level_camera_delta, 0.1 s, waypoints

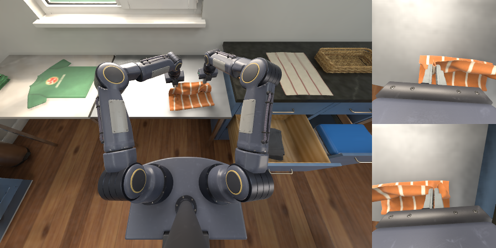R 128 614 652, -4 96 27, 99 0 17, 2. L -72 614 618, -4 96 28, 99 0 16, 8. Base. Head 0 62. Camera 1102, 0 88 47, 100 0 0

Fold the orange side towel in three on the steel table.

R503506485511500502503 L503507485511500502496 B500500500 E495499
